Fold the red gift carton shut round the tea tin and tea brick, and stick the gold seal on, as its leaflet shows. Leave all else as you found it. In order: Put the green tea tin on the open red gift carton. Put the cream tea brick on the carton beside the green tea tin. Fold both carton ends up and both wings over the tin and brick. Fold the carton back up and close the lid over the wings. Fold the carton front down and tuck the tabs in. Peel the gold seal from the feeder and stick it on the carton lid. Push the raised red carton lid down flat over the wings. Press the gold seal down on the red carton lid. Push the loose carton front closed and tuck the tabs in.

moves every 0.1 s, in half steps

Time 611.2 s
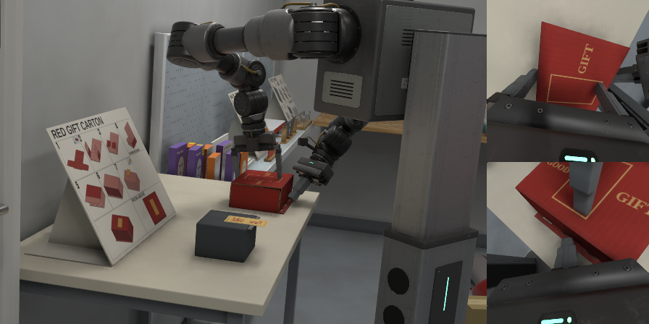C511 R545626744444572458440500580000e621549817 L522615750518598499596482478110e470523712

R502504501
R503504499
R503502499 L503506499501500505500
L503508499502500508500
L503508499502500508500
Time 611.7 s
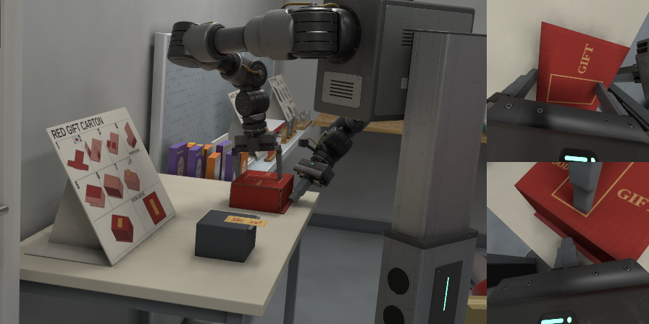C511 R546627744444572458440500580000e621549817 L522615750516599500596484478110e470523712

hold
L503510499500500504500
hold
hold
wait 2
R510496499 L501506498
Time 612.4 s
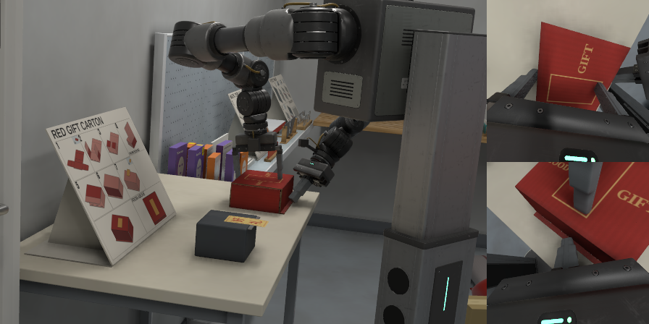C511 R546627744444572458440500580000e621549817 L522615750515599500596486477109e471523713

R521490496 L498502499502500501500
R531480495 L497498501500500500500
R532466493 L495494501
R529448494500498500500 L493486500500500500500
R524436495501492498514e497446521 L493482500
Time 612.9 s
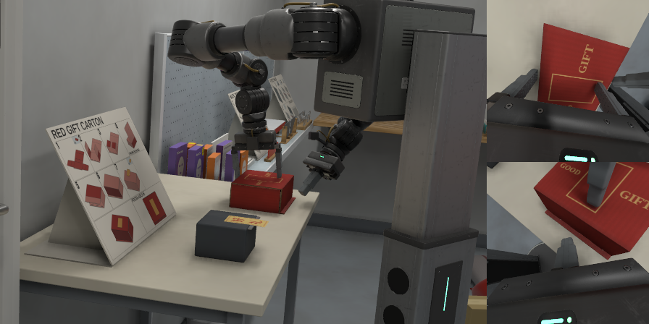C511 R553619743444572458440500580000e627546820 L521613750515599499596485477110e470522712

R515444502506470494510e462416522 L495476501
R508458509510448487520 L494472499
R502470517512436484500 L490472494
R500480521513432485520 L485474487
R499484522515432486500 L480476475
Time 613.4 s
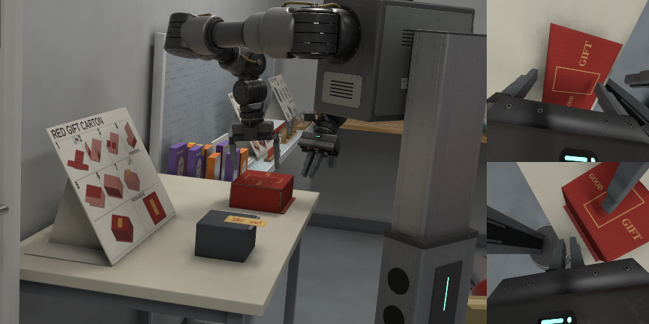C511 R555609745473580446412501547010e612523823 L519607749515599500596485477110e467517710

R499486525517432487529e403422467 L477480464e473478466
R498486527518432489500e404424458 L475484460
R496486528518432492532e405428448 L475484460
R496486528518432492500e408436440 L473486459499500502500
R495486529519432495512 L475486460
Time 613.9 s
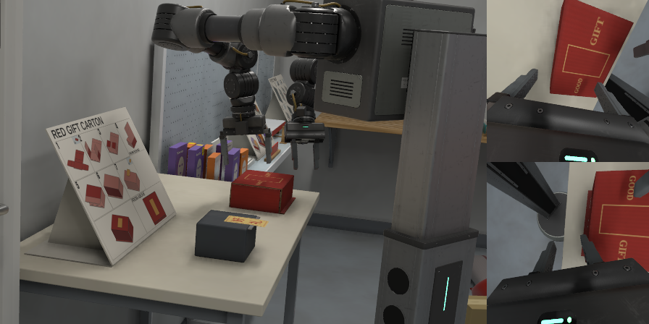C511 R555605752512588455401507487048e588504812 L512602739515599500596485477110e461512701

R494486531520432498500 L475484460
R492486530521432500509e434462434 L475484460
R489486531521432503500e446470441 L474484457
R489488531519434507509e459476451 L476486458502500501500
R488488532518432508500e467484458 L475486460
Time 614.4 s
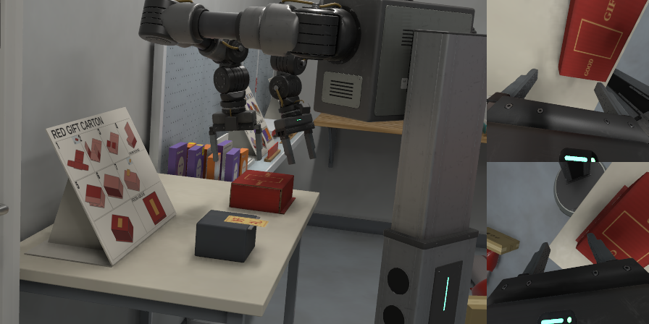C511 R552601761530594486427513433075e572493796 L505598728514599500596486477110e454509689

R486488531517432510508e477484468 L475486460499500502500
R485488530514434512500e485488478 L475484460
R485488530513434514509e494486487 L476484461
R483488529512434516500e497480489 L479486465
R482488527512434516508 L480490470
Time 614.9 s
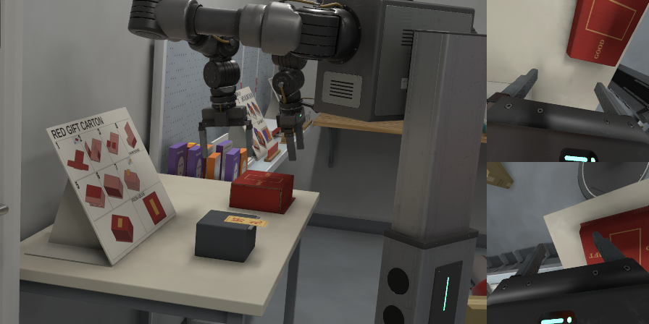C511 R548598769518597514477518404092e568489791 L498594718514599500596487477110e450506676

R482486524509434517500 L483490474
R481486521506438517503e521496524 L485492478
R486490517504452514500e525504533 L490494485
R490494513501466510500 L493496492499500502500
R495496509501480505500 L496498495
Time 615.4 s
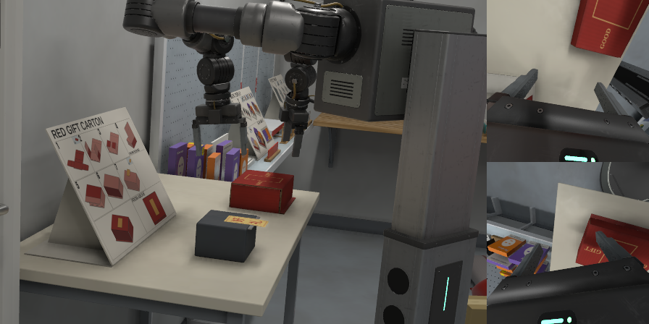C511 R544595774496597523523524405103e573486795 L495592713513599500597487477110e448504669

R498498503501490503500
L499500497
hold
R500500500
hold
